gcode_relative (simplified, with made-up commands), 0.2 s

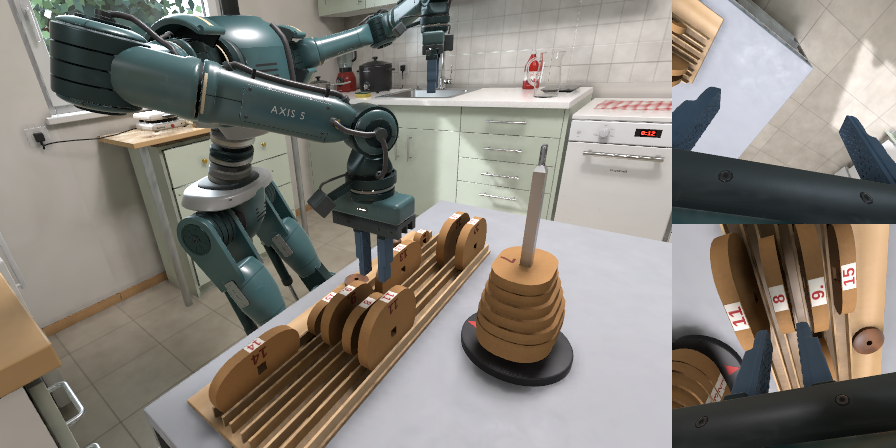R 415 -378 135, 0 0 -100, -92 40 0, 24. L 463 176 343, 0 0 -100, 0 100 0, 110. Base. Camera 517 -852 433, -29 86 -41, 96 28 -8

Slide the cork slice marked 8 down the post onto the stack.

T1 G91 G1 X0.6 Y0.6 Z-20.8
